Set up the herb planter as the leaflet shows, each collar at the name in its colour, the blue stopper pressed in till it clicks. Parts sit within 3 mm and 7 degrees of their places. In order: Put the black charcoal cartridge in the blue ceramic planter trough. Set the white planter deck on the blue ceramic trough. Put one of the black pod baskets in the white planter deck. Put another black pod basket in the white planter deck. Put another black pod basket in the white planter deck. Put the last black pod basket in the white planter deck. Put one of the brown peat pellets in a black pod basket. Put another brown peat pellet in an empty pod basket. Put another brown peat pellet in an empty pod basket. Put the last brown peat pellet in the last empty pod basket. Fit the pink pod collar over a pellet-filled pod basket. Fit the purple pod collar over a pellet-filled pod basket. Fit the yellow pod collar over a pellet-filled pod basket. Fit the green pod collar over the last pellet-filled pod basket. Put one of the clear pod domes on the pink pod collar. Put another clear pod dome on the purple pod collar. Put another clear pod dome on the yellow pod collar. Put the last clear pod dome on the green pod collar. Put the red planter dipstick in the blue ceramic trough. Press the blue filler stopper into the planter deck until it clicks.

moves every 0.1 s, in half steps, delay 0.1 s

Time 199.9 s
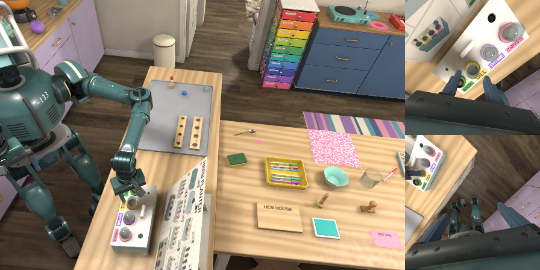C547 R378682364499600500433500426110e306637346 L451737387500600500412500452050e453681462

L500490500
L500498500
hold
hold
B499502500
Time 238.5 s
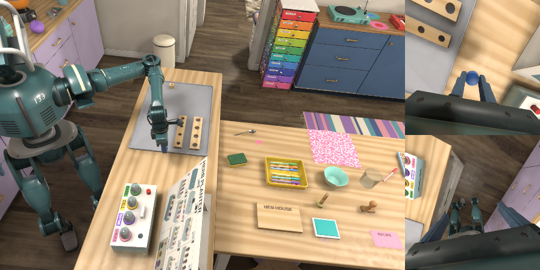C547 R352682361499600500416500446110e278637363 L475746453510599501508501400028e456684525

L487484396500520500500
L487484396499520501500e533506405
L486486394499520501500
L487486396499520499500
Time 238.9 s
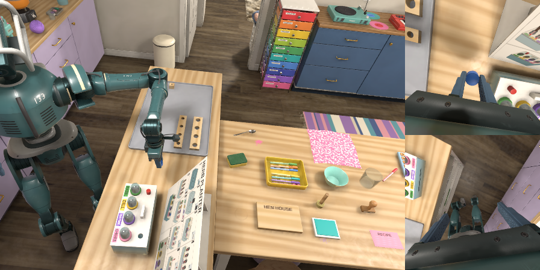C547 R352682361499600500416500446110e278637363 L472742430510599500493500400028e464688505

L486488394499520499500
L486488394499520499500
L487490396500520500500
L487492396500520500500
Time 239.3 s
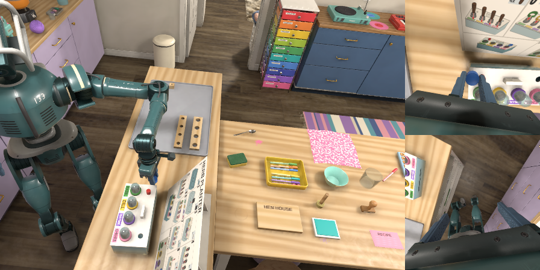C547 R352682361499600500416500446110e278637363 L469740406510599498478500402028e467689482

L486496394497520500500
L486498394497520500500
L486506394499520499500
L487516396499520499500
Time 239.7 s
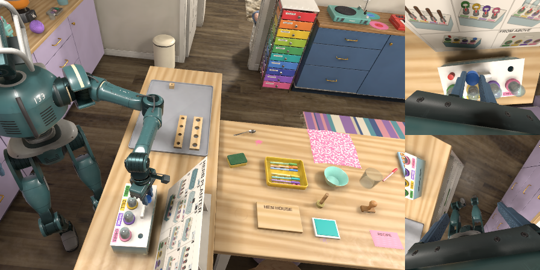C547 R352682361499600500416500446110e278637363 L466738383509600497463500407028e463689460

L489524406499518499500
L491530421497514500500
L495532441497510500500
L497528459499508499500
